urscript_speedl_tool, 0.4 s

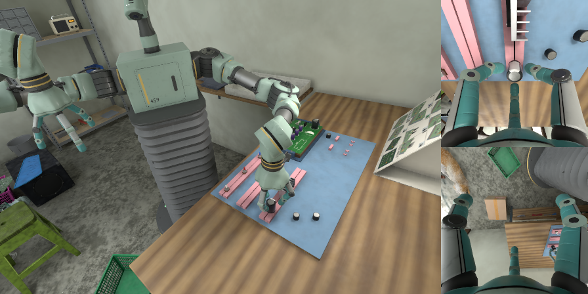R -470 307 531, 0 100 0, 96 0 28, 142, tips 0 -82 147, 71 41 147, -71 41 147. L 93 558 452, 0 100 0, 98 0 -19, 41, tips 0 29 146, 25 -14 146, -25 -14 147. Base. Camera 624, -7 59 80, 99 12 0

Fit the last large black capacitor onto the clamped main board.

speedl(in_tool([0.000, 0.000, 0.000, 0.00, 0.00, 0.00]), a=5) # right
rq_move(0) # right
set_thumb([0.000, 0.000, 0.000]) # right
set_index([0.000, 0.000, 0.000]) # right
set_middle([0.000, 0.000, 0.000]) # right
speedl(in_tool([-0.001, -0.001, 0.006, 0.00, 0.00, 0.00]), a=5) # left
rq_move(181) # left
set_thumb([0.000, 0.000, 0.000]) # left
set_index([0.000, 0.000, 0.000]) # left
set_middle([0.000, 0.000, 0.000]) # left
set_base([0.000, 0.000, 0.000])
